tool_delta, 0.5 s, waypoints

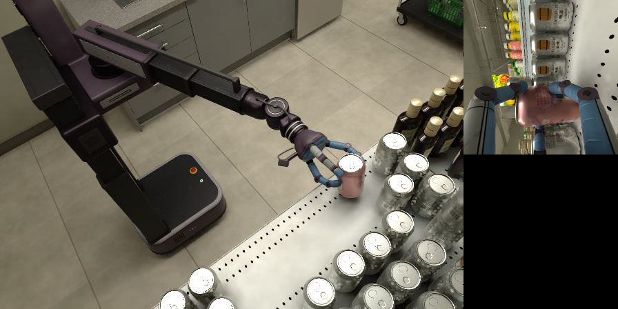R 174 749 444, 57 6 -82, 38 87 33, 62, tips 0 -32 144, 22 11 144, -52 28 146. Camera 2094, -10 81 57, 99 13 0

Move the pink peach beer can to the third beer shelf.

R501500470500500500486t500509497i485503496m530480495
